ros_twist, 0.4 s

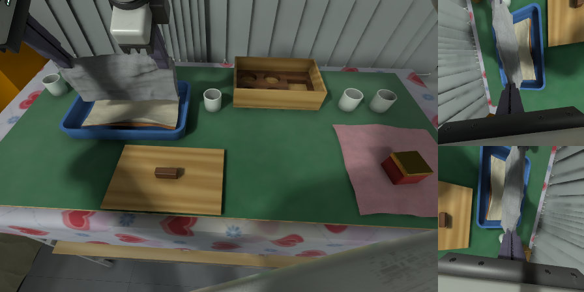R 580 10 197, 42 -11 -90, 87 -22 43, 2. L 629 216 196, 42 -10 -90, -88 22 -43, 2. Base. Head -12 53. Camera 142 -16 458, 58 -13 -80, -22 -98 0

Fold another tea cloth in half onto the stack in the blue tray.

right_twist: {linear: {x: 0.123, y: -0.004, z: -0.009}, angular: {x: -0.05, y: -0.20, z: 0.01}}
right_gripper: {position: 0.002}
left_twist: {linear: {x: 0.122, y: -0.006, z: -0.008}, angular: {x: -0.07, y: -0.21, z: 0.00}}
left_gripper: {position: 0.002}
cmd_vel: {linear: {x: 0.000, y: 0.000}, angular: {z: 0.000}}
head: {pan: 0.00, tilt: 0.00}
